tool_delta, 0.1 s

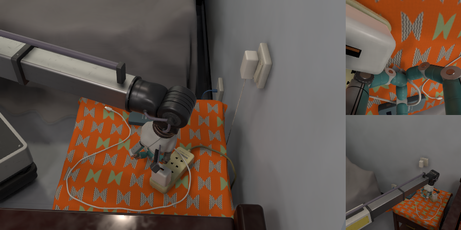R -18 791 575, -25 95 17, -78 -31 54, 6, tips 0 -2 129, 14 5 132, -14 5 132. Camera 1382, 5 74 67, 100 -6 0

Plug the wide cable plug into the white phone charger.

R500483495500500500494t500499500i491499495m508499495
